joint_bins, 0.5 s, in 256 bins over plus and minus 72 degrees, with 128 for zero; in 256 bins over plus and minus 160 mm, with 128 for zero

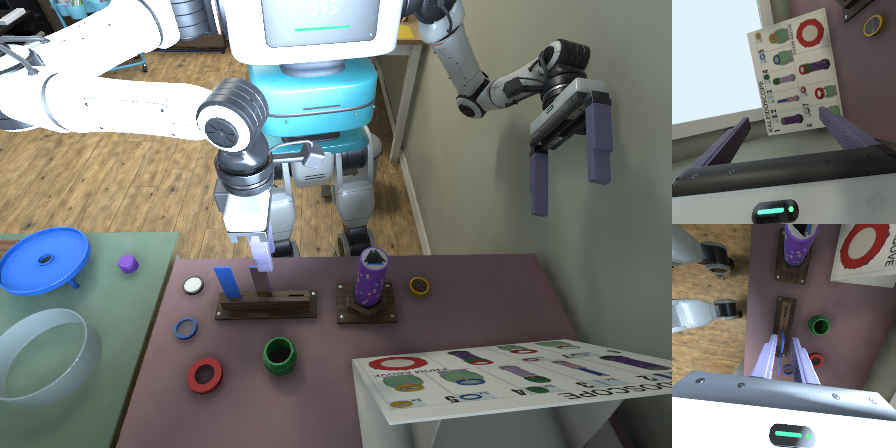R joints 88 41 -86 106 -91 93 -14, 445 -163 918, 1 1 -100, 98 -19 1, 26. L joints -1 37 24 130 -116 68 -97, 505 306 1020, 84 -38 -39, -38 11 -92, 128. Torso joints 340. Base. Camera 786 -145 1386, -62 18 -76, 24 97 3

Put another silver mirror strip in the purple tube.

124 132 126 131 124 124 126 52 128 128 128 128 128 128 128 255 128 128 128 128
